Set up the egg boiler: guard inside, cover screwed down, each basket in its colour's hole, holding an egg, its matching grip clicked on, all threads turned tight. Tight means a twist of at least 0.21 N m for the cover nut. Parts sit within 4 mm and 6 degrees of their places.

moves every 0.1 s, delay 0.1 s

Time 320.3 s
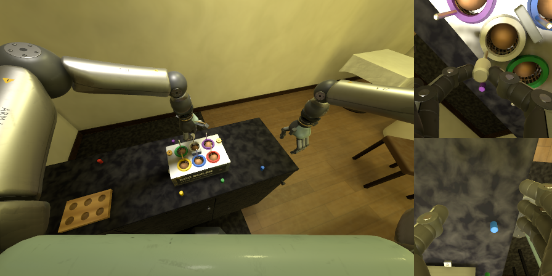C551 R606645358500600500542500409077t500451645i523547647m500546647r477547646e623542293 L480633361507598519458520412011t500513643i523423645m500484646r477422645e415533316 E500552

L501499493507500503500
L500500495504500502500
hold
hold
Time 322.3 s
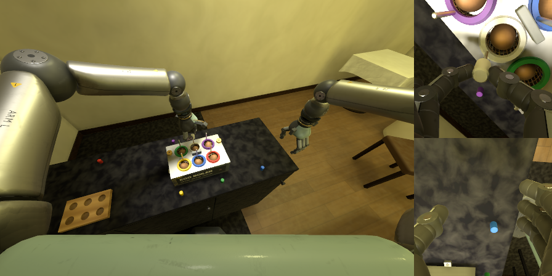C551 R606645358500600500542500409077t500451645i523547647m500546647r477547646e623542293 L479636363511599510459514410011t500513643i523423645m500484646r477422645e415537317 E500552

hold
hold
hold
hold
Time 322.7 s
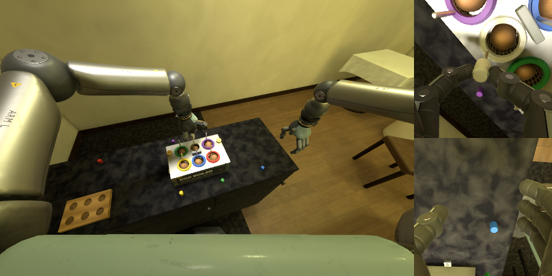C551 R606645358500600500542500409077t500451645i523547647m500546647r477547646e623542293 L479636363511599510459514410011t500513643i523423645m500484646r477422645e415537317 E500552

Lt500472484m500549462
hold
hold
hold
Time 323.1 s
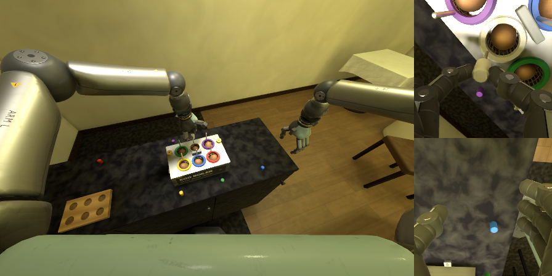C551 R606645358500600500542500409077t500451645i523547647m500546647r477547646e623542293 L479636363511599510459514410011t500513643i523423645m500484646r477422645e415537317 E500552

hold
hold
hold
hold
